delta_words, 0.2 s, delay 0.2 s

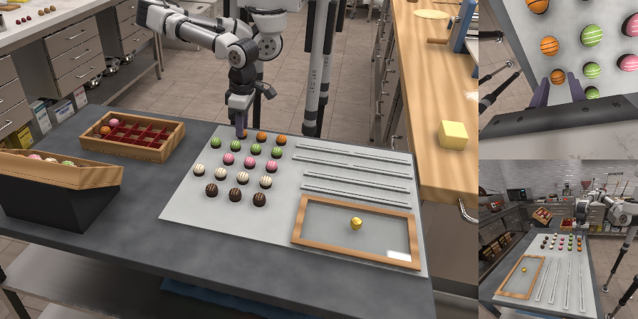R 7 564 926, -1 100 1, -28 1 -96, 36. Base. Camera 603, 0 59 81, 100 0 0

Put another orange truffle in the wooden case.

R down 3 close 10 B500500500
